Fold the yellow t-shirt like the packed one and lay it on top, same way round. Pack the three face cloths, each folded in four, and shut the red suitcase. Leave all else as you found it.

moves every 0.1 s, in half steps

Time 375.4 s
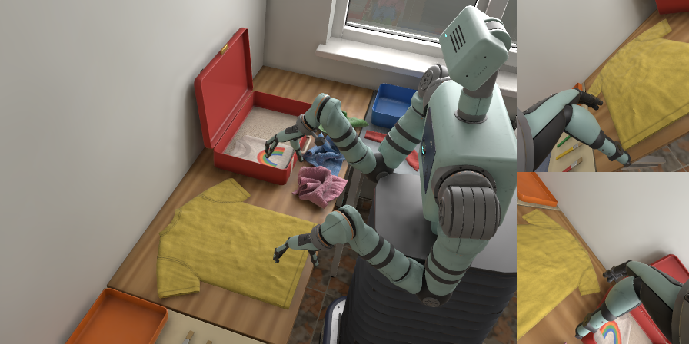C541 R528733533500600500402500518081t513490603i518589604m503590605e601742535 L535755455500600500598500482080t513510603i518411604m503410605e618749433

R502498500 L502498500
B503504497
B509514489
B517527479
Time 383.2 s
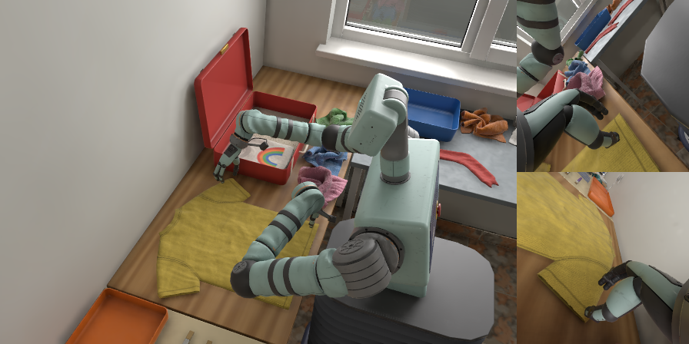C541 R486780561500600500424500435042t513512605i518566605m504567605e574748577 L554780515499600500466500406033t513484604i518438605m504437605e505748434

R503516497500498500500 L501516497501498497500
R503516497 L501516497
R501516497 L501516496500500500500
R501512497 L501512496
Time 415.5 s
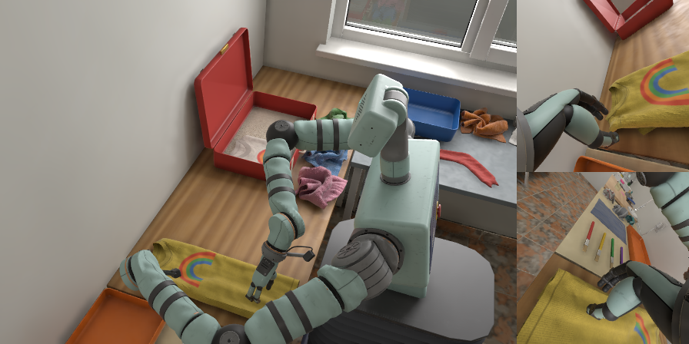C541 R514770440502600507434507425033t512516605i518562605m503562605e526709527 L439770452503599510532508406033t512484605i518438605m503438605e498725377

R502498520498506501500 L510496497500494500500
R500496540498514501500t500499500i500501500m500501500 L517496493498492501500t501501500i500499500m500499500
R496496560499522503500 L528496489496486499500e509484474
R494498575499528503500m500501500 L536498487494482500500e513478467
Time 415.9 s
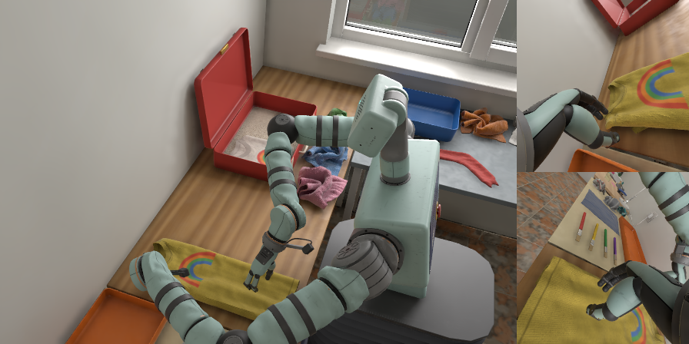C541 R513770450502600506425505434035t512516605i518563605m503563605e527709534 L443770450502600508540506409035t513484605i518437605m503437605e500723372

R491498578497530503500 L540498486494482502500t500501500
R487498573497530503500t501499500i500501500m500501500 L540498488496480501500i500499500
R484500564499528503500 L540500488496480499500
R482500556498528501500m500501500 L542500487496482499500t500501500m501499500
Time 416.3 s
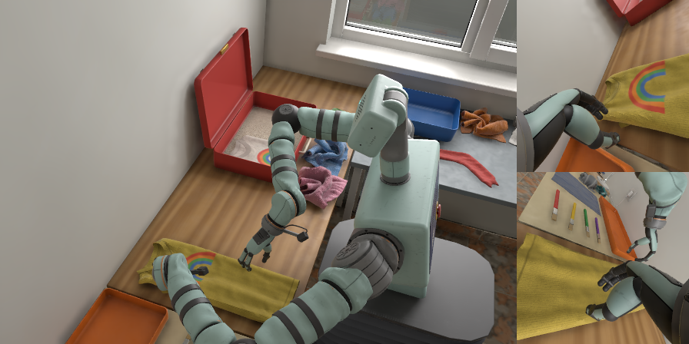C541 R509771465501600503412502452036t513515605i518564605m503564605e530709547 L452770447501600504553503415036t513485605i518436605m503437605e504719365

R477500547499530503500t500499500 L542500487494480500500
R474500537499530503500t500499500i500501500m500501500 L542502487494480500500t500501500i500499500m500499500
R469502528499530503500 L542504487496480501500t500501500m500499500
R467506521499530503500t500498500i500501500m500501500 L543506489498480501500t500502500i500499500m500499500
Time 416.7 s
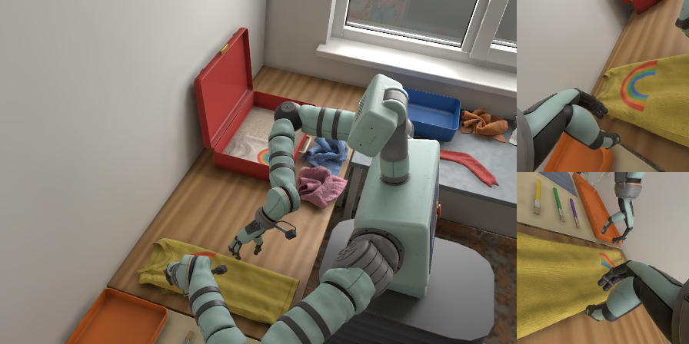C541 R502772473500600501403500474038t513514604i518565605m503565605e532710552 L461772443499600501566501425038t513486605i518435605m503435605e507716360

R463514516501530502500i500501500 L546514492497478499500i500499500m500499500
R462520514500530500500t500498500i500501500m500501500 L547522496497478499500i500498500m500498500
R460526512500530500500i500501500m500501500e493516479 L548526500500478500500t500501500i500499500m500499500
R459530511501528502500i500501500m500501500e494518475 L549530504502478499500t500501500i500499500m500499500
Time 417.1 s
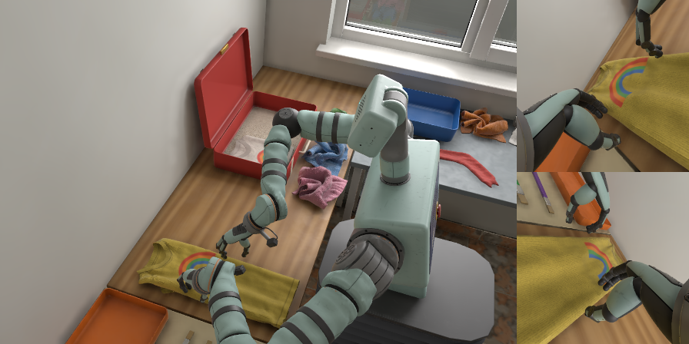C541 R493777476501600501400501497040t513513604i518566605m503566605e531713548 L471777442499600500578501437040t513487605i518434605m504434605e510719357

R469526508501522502500 L543526503500482500500
R478520505501516502500 L530518503500488500500
R490510503501510502500 L518508503500494500500
R499500503
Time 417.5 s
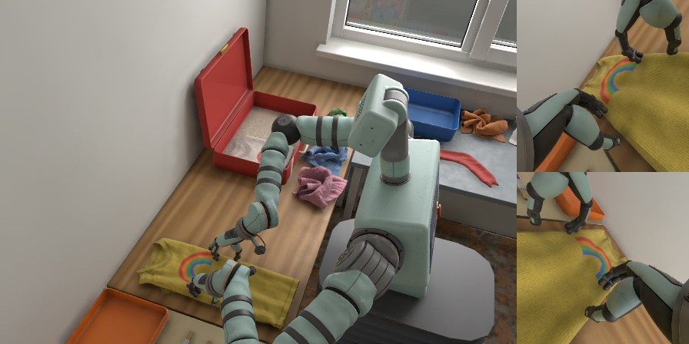C541 R488781477500600501400500508041t513513604i518566605m503566605e530716544 L476781443499600501582501443041t513488605i518434605m504434605e512724357

L503498501
hold
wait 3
R501502502 L503502503500498500500
R501508504498502501500 L502508508
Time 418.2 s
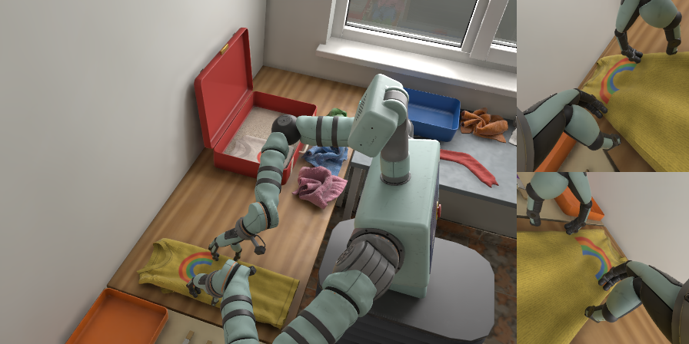C541 R488782477500600501400500508041t513513604i518566605m503566605e530716544 L476782443500600500583501444041t513488605i518434605m504434605e512725358

R501512504 L503512510500498500500
R502512506500504500500 L503512510500496500500
R501510504 L502510508500496500500
R501508504500502500500 L502510508
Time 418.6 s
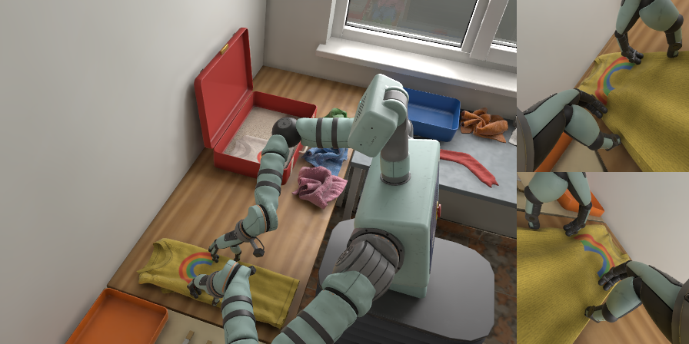C541 R488785477500600501401500510041t513512604i518566605m503566605e531719544 L476785445500600501584500446041t513488605i518434605m504434605e511728360

R501504504500502500500 L502504506500498500500
L503500503
hold
Rt500499500m500501500
Ri500501500 Lm500499500
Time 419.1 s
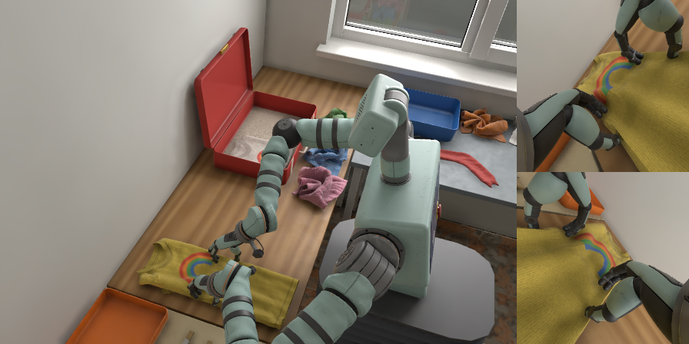C541 R488786478500600501401500511042t513512604i518566605m503566605e531719544 L476786445500600501584500446042t513488605i518433605m503433605e511729360

Li500499500
R503500501
hold
R503500501 L503500501
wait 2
R503502501 L501500502
Rt500499500
Ri499501500
L502500499
L502502499
Rt500498500
Rt500501500i500498500m500498500 Lt500498500i500502500m500502500
Rt500507500i500496500 Lt500493499i500504500
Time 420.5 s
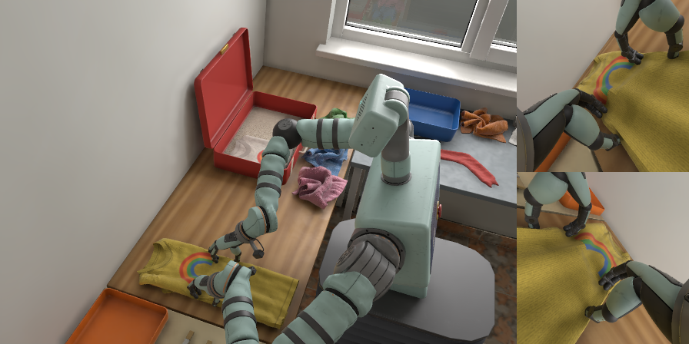C541 R488786478500600501401500511041t513513604i517566605m503566605e531720544 L476786445500600501584501446041t513487605i518434605m503433605e512730360

Rt501514498i500491499m500496499 Lt501486498i500509499m500504499
Rt501519496i500488498m500494499 L503500501t501481496i499512498m500506499
Rt501518496i500487498m500493499 Lt501483496i499513498m500507499
Rt501511497m500494499 Lm500506499
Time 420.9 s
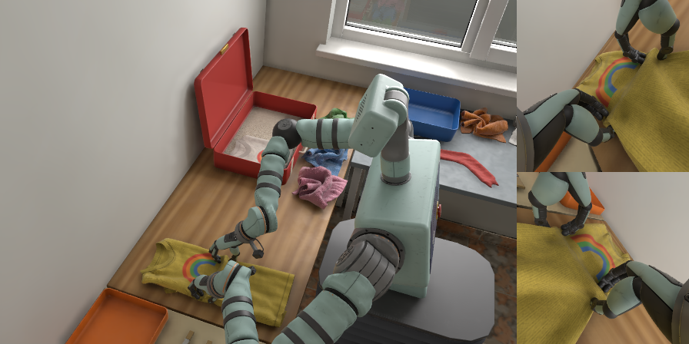C541 R488786478500600501401500511017t514529602i517556604m504560604e531720544 L476786446500600501584501446016t513470602i517443604m503440604e511730360

R502500499t500503500i500495499m500496500 L502500499t500496500m500504500
Rt500499501i500498500m500497500 Lt500501501i500502500m500503500
R504500501t499496502i500500501m500499501 L502500499498500501500t500505502i500500501m500501501
Rt499496502i500501501m500499501 Lt500505502m500501501
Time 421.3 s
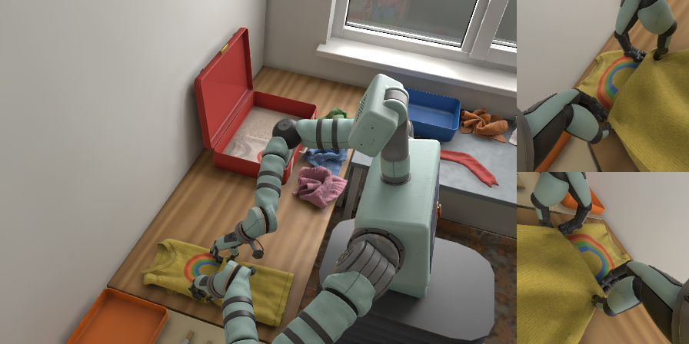C541 R488786478500600501401500511011t514531602i517553604m504557604e531720544 L476787446500600501584501446010t514468602i517447604m503444604e511730360

R503502501t499495502 Lt499505502i500499501
L502502499t499504502i501498501
hold
Rt500496501i500502501 Lt500503501
Rt500496501m500499501 Lt500503500i500498501m500501500
Rt499495501i501502501 Lt500502500m500501501
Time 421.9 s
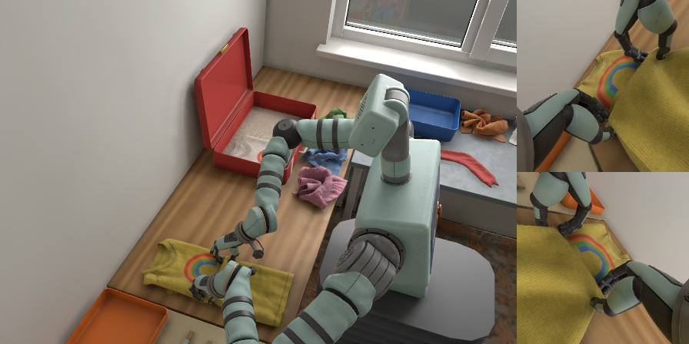C541 R488786478500600501401500511015t513527603i517553605m504556605e531720544 L476786445499600500584501446017t513475604i518447604m503444605e511730361

Rt499498501i501500501 Lt500499500i500499501
R503502501t500501500i500499500m500499500 L503502501t500496499
Rt501512497i500493498m500496499 Lt501486496i500506498m500504498
Rt502520492i499487495m500493497 Lt502478492i499512496m500507497
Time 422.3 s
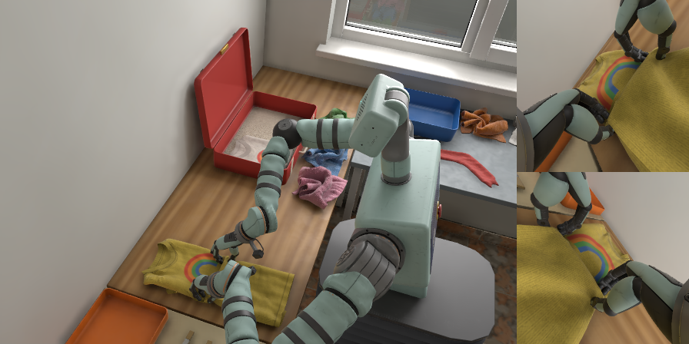C541 R488786478500600501401500511009t513531603i518551604m504554605e531720544 L476787446499600500584501446008t513468602i518449604m503446604e511730361

Rt502523490i499486494m500492497 L502500499t503477490i499514495m500508497
Rt502521490i499485494m500492497 Lt503480490i499513494m501507497
Rt503521490 L502500499t503480490i500514494m501505498
Rt503522488i500484493m500493497 Li500515494m500504499
Rt503523488i500483493m501492497 Lt503480489i500516493m500504499
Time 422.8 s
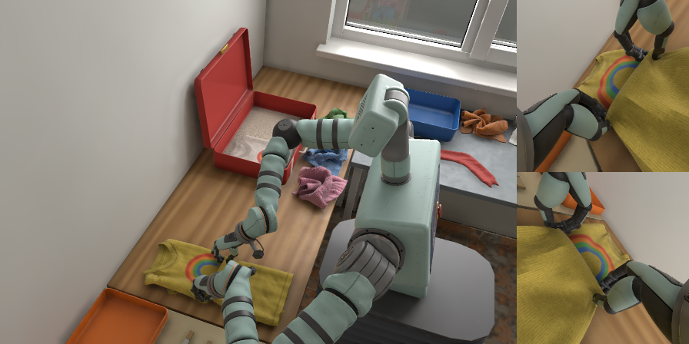C541 R488786478500600501401500511003t513534602i516549604m503551604e531720544 L476787445500600500584501446000t514463601i518451604m504453602e511730361

L503502501t503479489i499517493m500504499
R503502501t504523488i502482492 Lt503480489
Ri503482493m500492497 Lt503481491i501516494
Lt504480490i502518494
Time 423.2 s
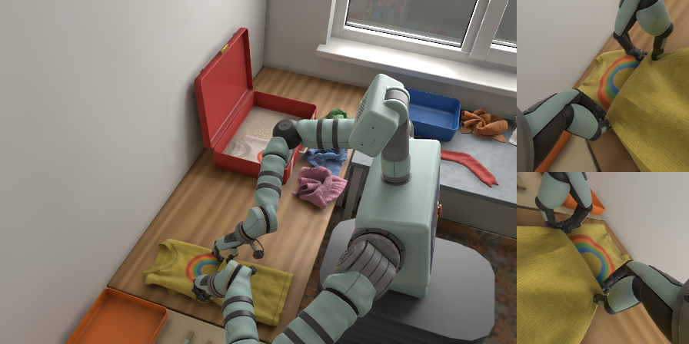C541 R488786478500600501401500511003t512534602i514549604m504550604e531720544 L477787446499600500584501446000t512462601i515450604m504456601e511730361

Rt504524487i502482492 Lt504478488i501519492m500503499
Rt503525487i498482492m500492497 L502504499
Rt502526487 Lt503477487i497519491m500503499
Ri493485493
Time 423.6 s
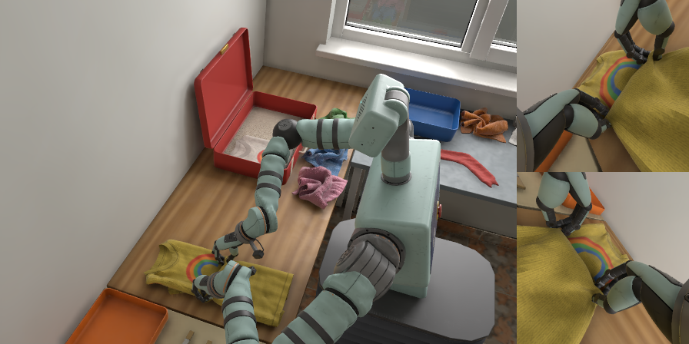C541 R488786478500600501401500511002t514533603i522547604m503550604e531720544 L476787446499600501584501446000t513461601i520452604m504458601e511730361

R503502501i494484492m501491496 L503502501
Rt503527486m501490496
Ri493485493
hold
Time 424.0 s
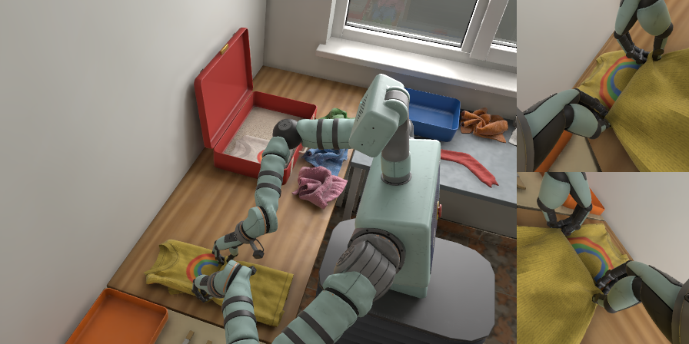C541 R488786478500600501401500511002t512534603i518548604m504550605e531720544 L477786446500600501584501446000t512460601i520452604m504458601e511730361

Ri496482492
Ri500481491
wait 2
R503494501 L502494499
R503484501 L502482499
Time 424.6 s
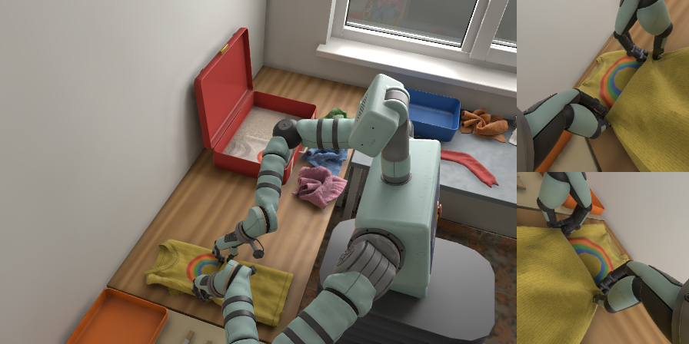C541 R488786478500600501401500511002t512534603i517547605m504549605e531719544 L477786446500600500584500446000t512460601i520452604m504458601e511730361

R501468502501500502500 L502466499501500502500
R503450501501500504500 L502450499
R504442501501500504500i499481491 L503442501501500504500
R503442501501500504500 L503442501
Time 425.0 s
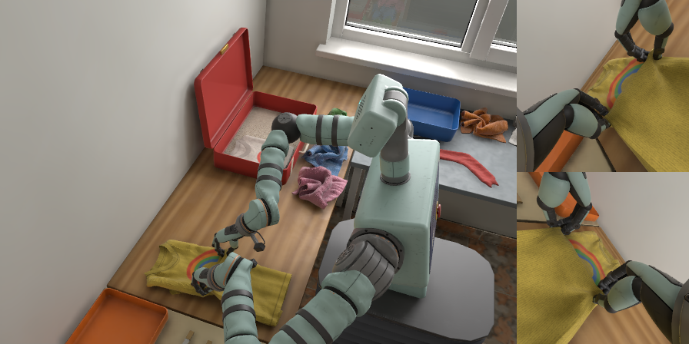C541 R488777478498600501401498511002t512534603i517547605m504549605e530714545 L476777446498600501584502446000t512460601i520452604m504458601e510724359

R501442502m500490495 L502442499499500503500
R503442501499500503500t504528485 L503442501499500503500i497519491m500503499
R503442501499500504500 L503442501501500504500
R503442501502500506500 L503442501501500504500
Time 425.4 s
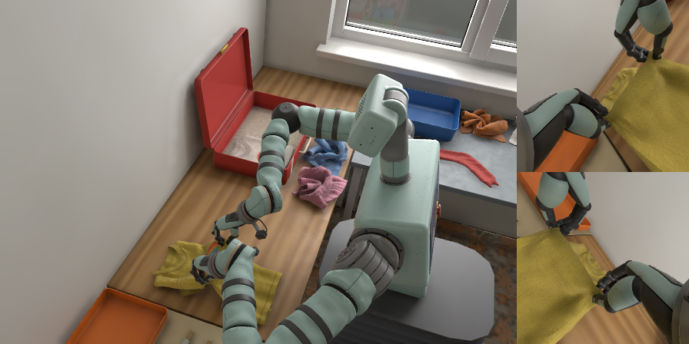C541 R488764478496600501401495511002t512534603i519547605m503549605e530706547 L476764445496600501584504446000t511460601i518452605m504458602e509717358

R503442501504502505500e497458499 L503442501502500506500t505478488
R503442501502500506500e500456500 L503440501502500506500i498520491
R503440501502500506500e502462499 L503440501502500506500
R505440503502500506500 L503440501502500508500t505478487
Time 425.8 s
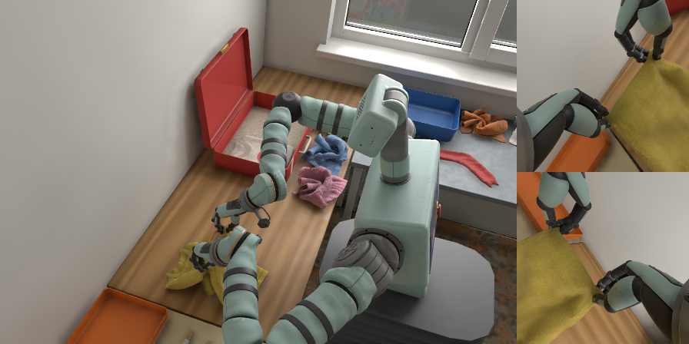C541 R488752478491600503401491511002t512534603i519547605m502549605e530697547 L476752446491600503584509446000t512460602i519452605m504457602e509709357

R506442505502500506500 L504442501502500506500i497520490m500504499
R505442503502500508500 L505442503502500506500t505478487i497520490
R505444503504500507500 L503442503502500508500
R503446503504500505500 L503444501502500508500t505477487m501504498
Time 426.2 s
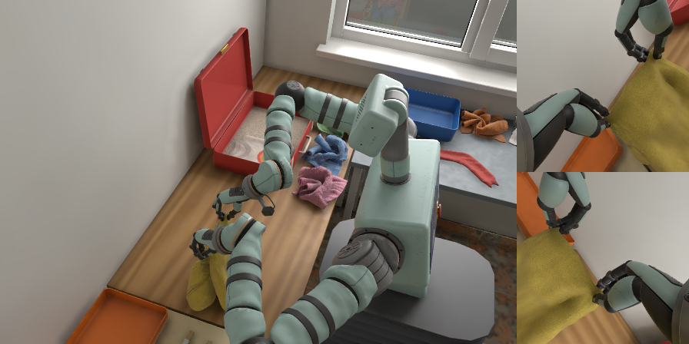C541 R488739479486599505402486511002t512534603i519547605m502549605e531688547 L476739446486599504583514447000t511459602i519452605m503458602e509703357

R504446507502500506500 L504446505502500508500i497521490
R505446511502500508500 L505448511502500508500m501505498
R508448520503500510500 L508448519502500508500
R511448528503500510500 L511448528503500510500t505477486
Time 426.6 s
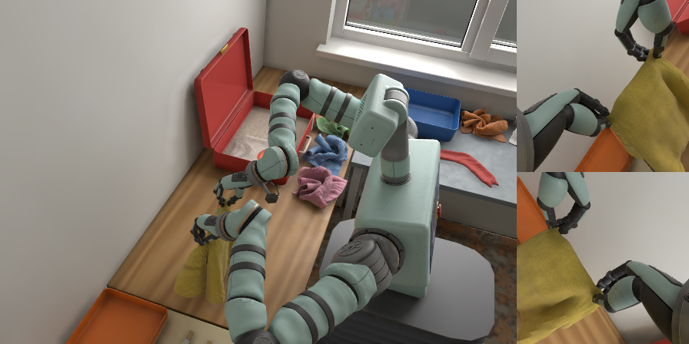C541 R489728481480598507403480510002t512534603i519547605m502549605e534681549 L477728448480598506582520447000t512459602i520452605m504458603e508698359

R513450536503500510500 L511450536503500510500i496522489
R513454542503500510500 L513454542503500510500
R514460544505502509500 L514460546503500510500m500505497
R514466544505502509500 L514466546503500510500
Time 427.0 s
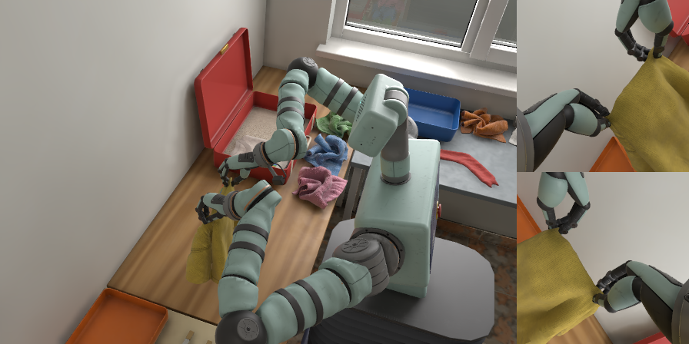C541 R491718490473596509404473510002t512534603i519548605m502549605e539675557 L479718457473596509581527448000t512459602i519453606m504458603e500697368

R514474544502500506500 L516472543t505476486
R514478546501500504500m502489495 L516478545503502503500
R515482550i497480490 L515480550503502503500
R518482551501500502500m501489495 L516482552501500504500
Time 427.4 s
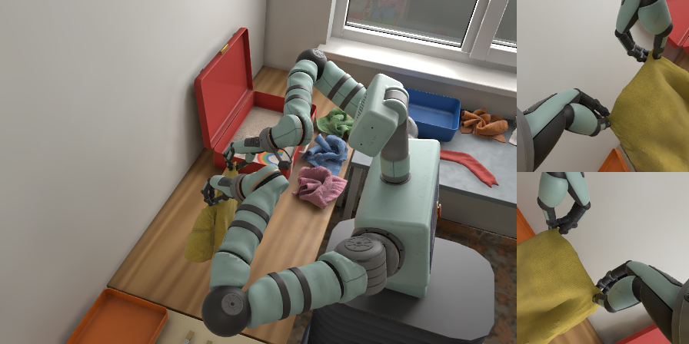C541 R493714500470595511405469510002t513534603i519548605m504550605e546674566 L482714467470595511580531448000t512459602i519452606m503458603e493695380

R518484553501500502500 L517486553m501506497
R517488555503500501500 L519488555501500502500
R515492550501500502500 L517490549501500502500
R514494538501500502500 L514494538501500502500
